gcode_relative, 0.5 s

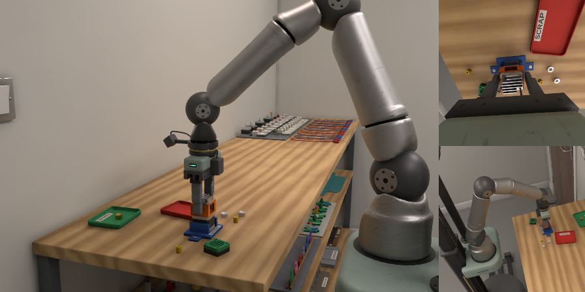R 458 55 68, 0 0 -100, -1 -100 0, 56. Camera 59 998 414, 35 -92 -20, -93 -36 0

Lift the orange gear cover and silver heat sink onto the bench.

G91 G1 X-0.1 Y0.0 Z0.1 A0.0 B0.0 C0.0 S37.2
